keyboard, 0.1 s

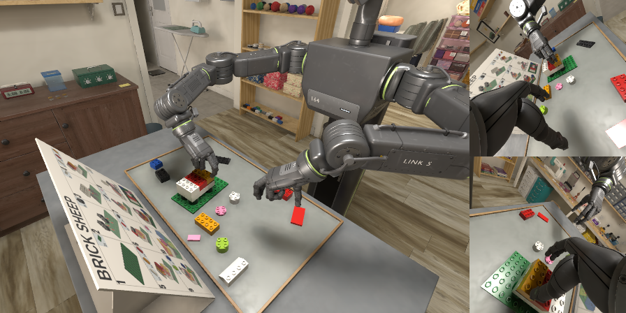R -87 439 546, -1 100 0, 79 1 -61, 63, tips 13 2 105, 20 77 105, 5 77 105, -8 34 55, -18 32 50. L 105 398 384, 0 100 0, 95 0 -31, 76, tips 13 5 104, 20 -83 106, 6 -84 105, -9 -33 55, -18 -33 50. Base. Camera 535, 1 59 81, 100 -1 0

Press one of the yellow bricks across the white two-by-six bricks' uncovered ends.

R> d4 f2 s3 x9 thumb 0 -1 0 middle 0 -1 0
